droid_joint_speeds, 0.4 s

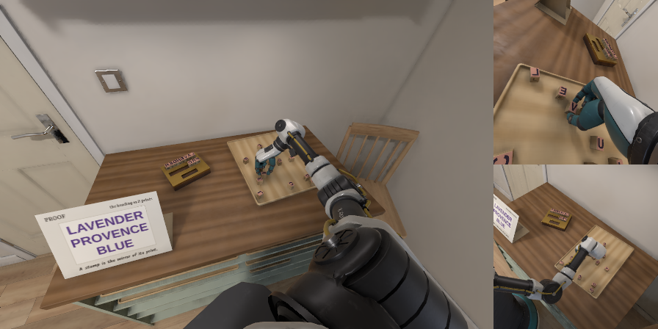R joints 24 52 73 83 -88 -61, 444 -486 882, -7 6 -100, 61 79 0, 13, tips 15 27 124, 15 66 126, 6 43 74, -10 40 66, -21 39 60. Torso joints 364. Base. Head -40 42. Camera 68 -60 1470, 55 -47 -69, -64 -77 1

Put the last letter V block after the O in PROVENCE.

[0.00, 0.00, 0.00, 0.00, 0.00, 0.00, 1.00, 0.001, 0.014, -0.004, 0.003, -0.020, -0.006, 0.000, 0.000, -0.003, 0.000, 0.000, -0.003, 0.000, 0.000, 0.000, 0.000, 0.000, 0.000, 0.000, 0.00, 0.00]
